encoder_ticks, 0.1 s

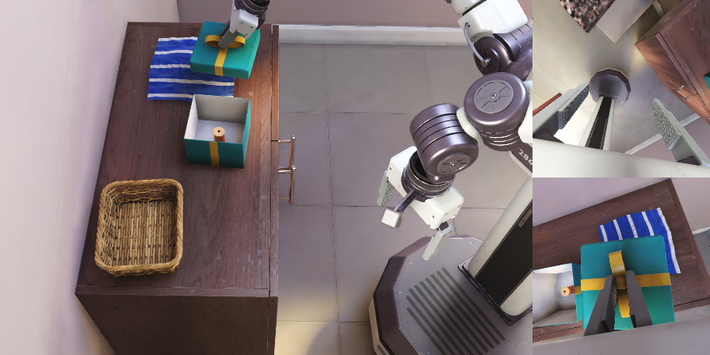R joints 0 116 -32 92 -33 5 -47, 411 -706 953, 40 -29 -87, -58 -82 0, 17. L joints 153 -7 -134 95 -27 58 -159, 444 -43 1130, 0 0 -100, 0 -100 0, 104. Torso joints 674. Camera 883 216 1975, -30 -45 -84, -84 54 1
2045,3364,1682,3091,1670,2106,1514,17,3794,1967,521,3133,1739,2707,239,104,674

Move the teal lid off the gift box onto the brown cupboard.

2031,3320,1666,3081,1706,2078,1478,11,3794,1966,521,3132,1739,2707,239,104,674
